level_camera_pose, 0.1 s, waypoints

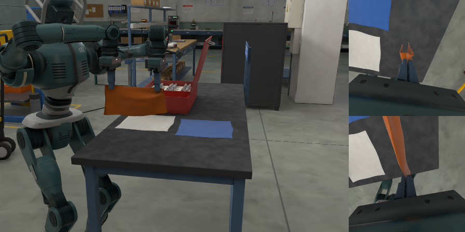R -249 267 1335, 0 100 0, -18 0 -98, 2. L -65 267 1306, 0 100 0, -18 0 -98, 2. Base. Camera 503, 0 28 96, 100 -1 0
R438567584500600500482500402002 L484567577500600500482500402002 B500500500

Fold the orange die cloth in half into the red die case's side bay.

R438567584499600500481500402000 L484567577500600499481499402000 B488518500
